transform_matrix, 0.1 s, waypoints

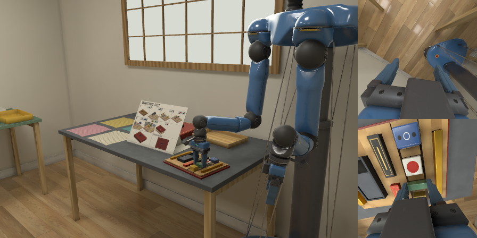R 418 -150 40, 0 0 -100, -49 87 0, 49. L 305 377 124, 14 -8 -99, -47 -88 1, 94. Base. Camera 814 1274 654, -19 -95 -25, -98 20 -2
right matrix: -0.872 -0.489 -0.003 0.418 -0.489 0.872 -0.004 -0.150 0.005 -0.002 -1.000 0.040; gripper: 0.049
left matrix: 0.872 -0.471 0.137 0.305 -0.464 -0.882 -0.080 0.377 0.158 0.006 -0.987 0.124; gripper: 0.094
base: 0.000 0.000 0.000

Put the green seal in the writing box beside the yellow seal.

right matrix: -0.873 -0.489 -0.002 0.418 -0.489 0.873 -0.004 -0.151 0.004 -0.002 -1.000 0.035; gripper: 0.039
left matrix: 0.869 -0.475 0.140 0.305 -0.470 -0.880 -0.073 0.376 0.158 -0.002 -0.987 0.124
